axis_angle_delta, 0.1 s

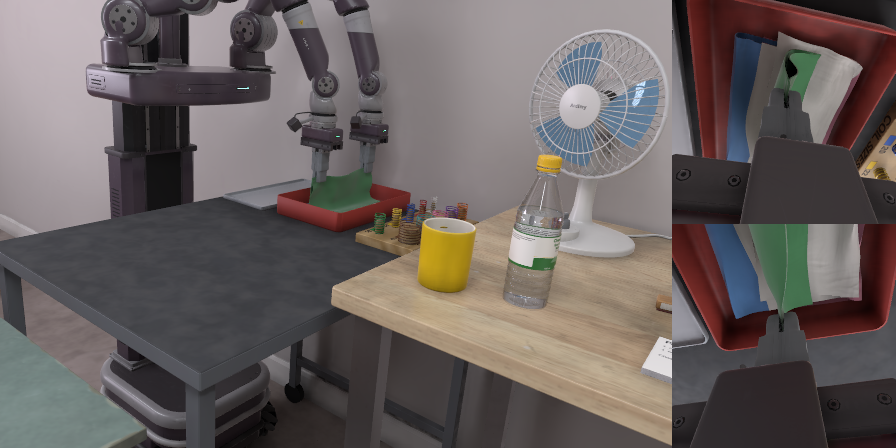R 398 106 108, 0 -1 -100, 100 1 0, 2. L 398 303 107, 0 1 -100, 100 1 0, 2. Base. Camera 1285 -960 421, -58 75 -30, 78 63 7

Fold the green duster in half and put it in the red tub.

right position: -1.5 0.0 -1.5; rotation: 0.72 0.68 0.15 0.2; gripper: 0.0
left position: -1.5 0.1 -1.5; rotation: 0.36 0.60 0.72 0.1; gripper: 0.0
base: 0.0 0.0 0.0
